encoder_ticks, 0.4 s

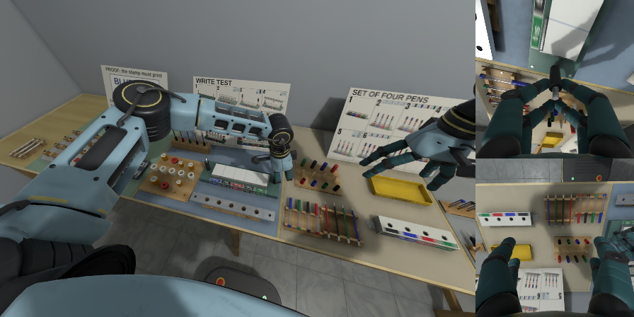R joints 136 62 -124 109 111 -92 -50, 435 -293 254, 0 0 -100, 0 100 0, 112, tips 19 -66 131, 19 66 131, -19 66 131, -19 -66 131. L joints 97 12 -110 86 -81 58 86, 483 -53 83, 7 -25 -97, 97 26 1, 12, tips 19 15 131, 19 -14 131, -19 -5 130, -19 6 130. Torso joints 654. Base. Head 15 50. Camera 128 19 568, 62 17 -77, 26 -97 0
3599,2757,638,3283,3315,1003,1483,112,19,-66,131,19,66,131,-19,66,131,-19,-66,131,3153,2188,799,3023,1131,2704,3022,12,19,15,131,19,-14,131,-19,-5,130,-19,6,130,654,0,0,2048,2219,2616

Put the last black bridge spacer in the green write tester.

3599,2757,638,3283,3315,1003,1483,112,19,-66,131,19,66,131,-19,66,131,-19,-66,131,3143,2184,791,3020,1120,2692,3026,0,19,5,127,19,2,124,-19,8,123,-19,-8,123,654,0,0,2048,2219,2615
